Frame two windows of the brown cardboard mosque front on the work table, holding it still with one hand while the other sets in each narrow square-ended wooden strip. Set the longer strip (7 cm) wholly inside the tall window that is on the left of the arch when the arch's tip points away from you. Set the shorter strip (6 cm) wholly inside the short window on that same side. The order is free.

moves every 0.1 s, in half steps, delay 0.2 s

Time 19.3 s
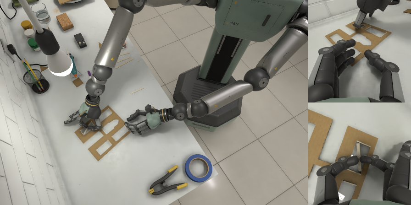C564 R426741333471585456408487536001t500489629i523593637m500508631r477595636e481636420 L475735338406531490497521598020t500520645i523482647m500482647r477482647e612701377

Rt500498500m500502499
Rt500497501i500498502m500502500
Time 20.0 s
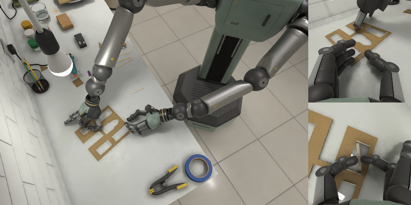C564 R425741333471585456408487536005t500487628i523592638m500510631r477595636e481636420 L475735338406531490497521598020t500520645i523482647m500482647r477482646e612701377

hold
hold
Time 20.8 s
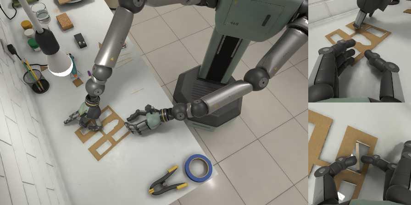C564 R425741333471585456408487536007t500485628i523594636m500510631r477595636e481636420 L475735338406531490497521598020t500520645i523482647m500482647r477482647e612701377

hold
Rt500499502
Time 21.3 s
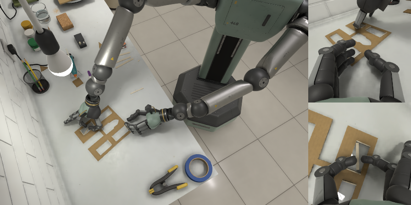C564 R425741334471585456408487536007t500485629i523594636m500510631r477595636e481636420 L475735338406531490497521598020t500520645i523482647m500482647r477482647e612701377

R525458520502508496500t500501500i500503497m500501500r500503498
R545456539506516494500t500500499i500506495m500503500r500505496
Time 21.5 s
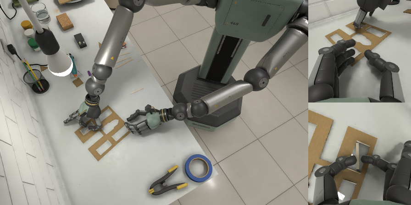C564 R426738334471585456408487537008t500485630i523594636m500510631r477595636e481634421 L475735338406531490497521598020t500520645i523482647m500482647r477482646e612701377

R561468555506524492500t500499499i500507494m500505500r500506495e495458545
R572480565508528489500i500506495r500504496e487472550
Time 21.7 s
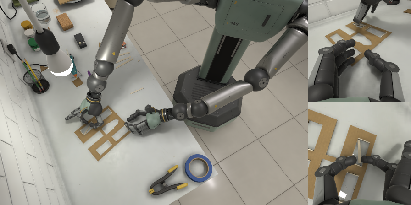C564 R431733338470586459410489542008t500485630i523596635m500511631r477598634e481628424 L475735338406531490497521598020t500520645i523482647m500482647r477482647e612701377

R576490570509528487500i500504497r500504497
R577494568508528489500
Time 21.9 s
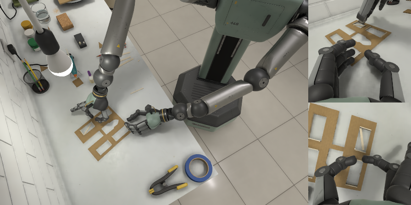C564 R436732343470588463413490549011t500485629i523599632m500513631r477599632e480626427 L475735338406531490497521598020t500520645i523482647m500482647r477482647e612701377

R579496569508530489500i500501499r500504496
R579496569509530487500r500502498
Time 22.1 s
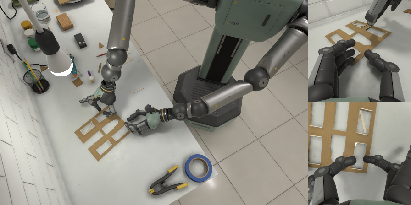C564 R446731353470591470420493559013t500484629i523602629m500515631r477601631e479621435 L475735338406531490497521598020t500520645i523482647m500482647r477482647e612701377

R577496568509528487500
R574498569509528487500
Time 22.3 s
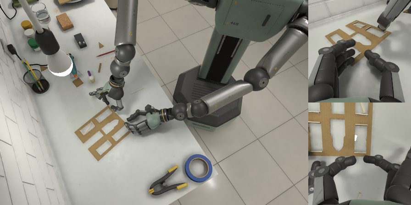C564 R455731361471593476427495568013t500484629i523602630m500515631r477602629e480618438 L475735338406531490497521598020t500520645i523482647m500482647r477482647e612701377

R573500568507528488500
R572500565507528488500
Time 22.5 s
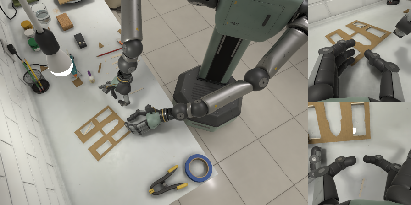C564 R461730366473594480432496573013t500484629i523602629m500515631r477603629e480617439 L475735338406531490497521598020t500520645i523482647m500482647r477482647e612701377

R568502561508526489500
R558508553507522490500
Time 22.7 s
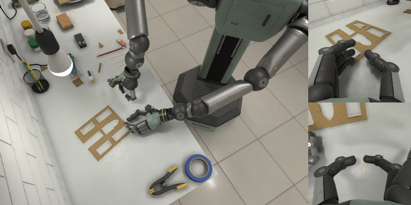C564 R471731376476596486442497581013t500484629i523602629m500515631r477603629e480615444 L475735338406531490497521598020t500520645i523482647m500482647r477482647e612701377

R539518537506514494500
R522522518503508495500
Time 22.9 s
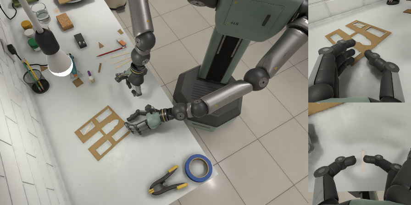C564 R477732382478597491449497586013t500484629i523602629m500515631r477603629e480615445 L475735338406531490497521598020t500520645i523482647m500482647r477482647e612701377

R508514506
hold
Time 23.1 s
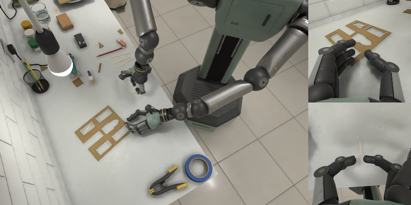C564 R479733384479598492452497587013t500484629i523602629m500515631r477603629e479615445 L475735338406531490497521598020t500520645i523482647m500482647r477482647e612701377

Lr500501500
hold
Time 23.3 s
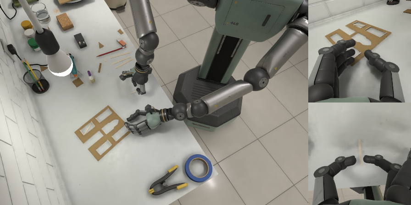C564 R480735384480598492452497588013t500484629i523602629m500515631r477603629e479616444 L475735338406531490497521598020t500520645i523482647m500482647r477482647e612701377

R502502501
R501516503
R502528505e492522489
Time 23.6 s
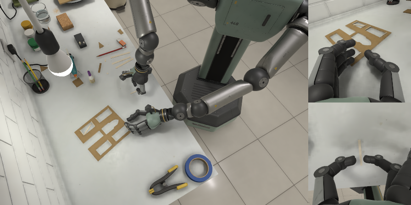C564 R480735384480598492452497588013t500484629i523602629m500515631r477603629e479616444 L475735338406531490497521598020t500520645i523482647m500482647r477482647e612701377

R502530505
R501526503
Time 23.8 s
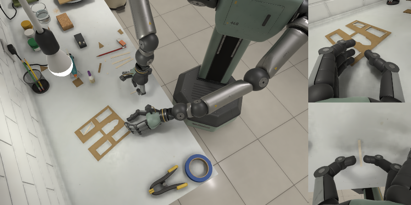C564 R480737384480598492452497588013t500484629i523602629m500515631r477603629e479617444 L475735338406531490497521598020t500520645i523482647m500482647r477482647e612701377

R501520503
R502514501
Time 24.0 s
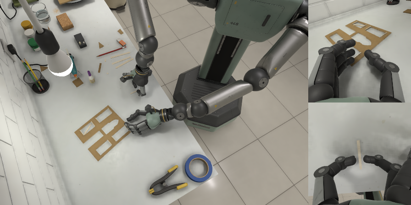C564 R480740385480598493452497588013t500484629i523602629m500515631r477603629e478619443 L475735338406531490497521598020t500520645i523482647m500482647r477482646e612701377

R502508501 Lr500502500
Rt500499501
